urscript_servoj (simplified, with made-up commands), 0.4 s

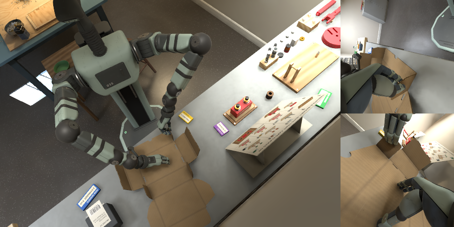R joints 105 9 30 84 -7 -17 -80, 513 0 13, 2 3 -100, 17 99 3, 81, tips 13 -11 103, 17 89 104, 4 89 105, -11 90 102. L joints 119 40 38 132 22 16 -114, 395 126 56, 37 19 -91, 0 98 21, 0, tips 13 -34 104, 18 -45 105, 3 -44 104, -11 -42 102. Torso joints 775. Base. Camera 903 73 1170, -47 8 -88, 43 89 -15
right: servoj([1.8338, 0.1540, 0.5302, 1.4579, -0.1223, -0.2962, -1.3958])
right: rq_move(0)
right: set_thumb([0.013, -0.011, 0.103])
right: set_index([0.017, 0.089, 0.104])
right: set_middle([0.004, 0.089, 0.105])
right: set_ring([-0.011, 0.090, 0.102])
left: servoj([2.0801, 0.7006, 0.6547, 2.3010, 0.3762, 0.2720, -1.9938])
left: rq_move(255)
left: set_thumb([0.013, -0.034, 0.104])
left: set_index([0.018, -0.045, 0.105])
left: set_middle([0.003, -0.044, 0.104])
left: set_ring([-0.011, -0.042, 0.102])
set_torso([0.775])
set_base([0.000, 0.000, 0.0000])

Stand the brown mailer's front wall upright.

right: servoj([1.8154, 0.1323, 0.5236, 1.4311, -0.1008, -0.3104, -1.3860])
right: rq_move(2)
right: set_thumb([0.012, -0.010, 0.104])
right: set_middle([0.002, 0.091, 0.106])
left: servoj([2.1122, 0.6661, 0.6784, 2.1944, 0.4119, 0.0915, -1.9177])
left: set_thumb([0.016, -0.058, 0.092])
left: set_index([0.017, -0.031, 0.099])
left: set_middle([0.004, -0.039, 0.102])
left: set_ring([-0.010, -0.038, 0.101])
